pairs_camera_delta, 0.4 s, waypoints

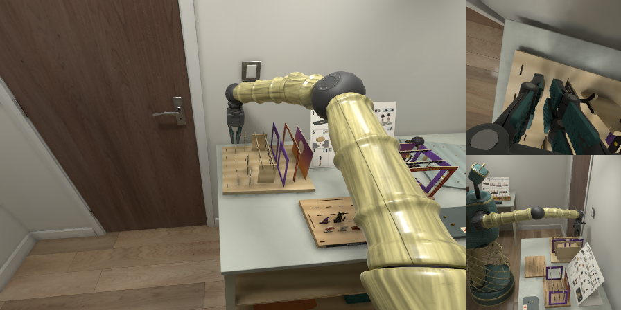R 12 -84 1035, 0 79 61, 100 -3 3, 13. Base. Camera 671, 0 -79 -61

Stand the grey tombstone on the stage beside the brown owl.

position x=+1 y=+31 z=+25 | base forward=+0 left=+0 turn_left=+0.0
